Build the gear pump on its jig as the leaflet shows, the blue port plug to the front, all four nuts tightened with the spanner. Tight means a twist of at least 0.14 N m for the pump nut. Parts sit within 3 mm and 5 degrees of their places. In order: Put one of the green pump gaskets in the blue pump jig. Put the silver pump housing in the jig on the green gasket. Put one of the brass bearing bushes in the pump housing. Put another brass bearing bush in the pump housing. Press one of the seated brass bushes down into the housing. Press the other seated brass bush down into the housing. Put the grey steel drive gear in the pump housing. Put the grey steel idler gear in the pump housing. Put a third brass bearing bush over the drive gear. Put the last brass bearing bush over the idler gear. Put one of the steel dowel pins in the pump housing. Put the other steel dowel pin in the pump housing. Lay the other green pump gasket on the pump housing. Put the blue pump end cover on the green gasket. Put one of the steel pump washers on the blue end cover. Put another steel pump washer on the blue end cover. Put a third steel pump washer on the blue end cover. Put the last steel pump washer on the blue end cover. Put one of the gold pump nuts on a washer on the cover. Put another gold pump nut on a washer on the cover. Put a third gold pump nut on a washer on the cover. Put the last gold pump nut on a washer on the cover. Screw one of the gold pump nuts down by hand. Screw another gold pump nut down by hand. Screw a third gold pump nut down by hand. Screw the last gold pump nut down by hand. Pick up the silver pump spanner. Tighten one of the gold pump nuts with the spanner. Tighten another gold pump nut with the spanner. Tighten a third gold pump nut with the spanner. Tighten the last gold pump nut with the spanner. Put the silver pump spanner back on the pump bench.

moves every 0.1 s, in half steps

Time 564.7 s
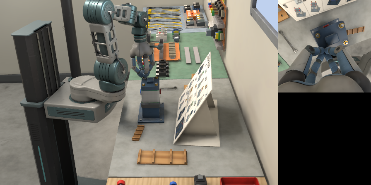C526 R495679662505600493405503470006t500488658i513500658m500512658r488500658e456589609

R500508500505608491500
R499506498505616491500
R500506500506618493500
R499506498508618492500t500501499
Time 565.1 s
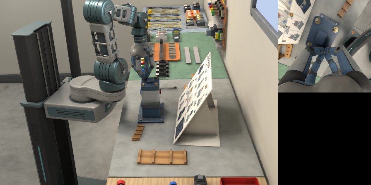C526 R495680662505600493413508549006t500488658i513500658m500512658r487500658e456589610

R499506498506618493500i498500499m500498499r502500499
R499506498506618493500t500502499
R500506500506618493500i497500499r503500499e497494508
R499504498505616491500m500498499
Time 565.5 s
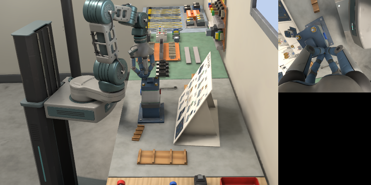C526 R495680662505600493482508598006t500488658i513500658m500512658r487500658e455589610

R499504498505616491500
R500506500506618493500r504500499
R500506500508618492500m500497499
R499506498508616492500
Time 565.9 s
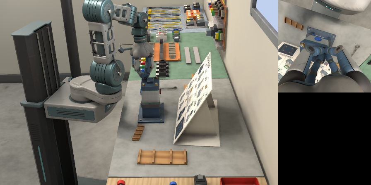C526 R495680662505600493562502578005t500488657i512500657m500513658r487500658e455588610

R500506500506616493500r504500498
R500506500506618493500r505500498
R499506498508618492500i497500499m500496498
R499506498507618491500r505500497
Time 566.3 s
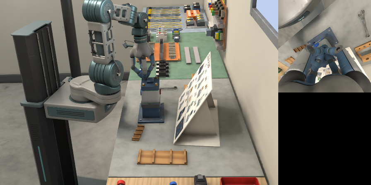C526 R495680662505600493600495504005t500488657i512500658m500512658r487500658e455588610

R500506500506616493500
R500506500506616493500t500502499
R499506498506618493500t500502500
R499506498507618491500m500496498
